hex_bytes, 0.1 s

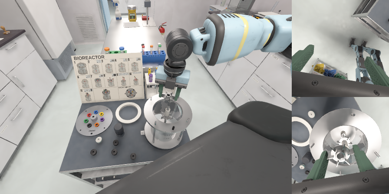R 92 358 338, 0 100 0, 96 0 -30, 53. L -471 235 -55, 0 100 0, 90 0 45, 110. Base. Head -26 47. Camera 621, 0 74 68, 100 0 0

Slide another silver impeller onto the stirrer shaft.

8178198168008037F6A30800800800800800800000800800800800800
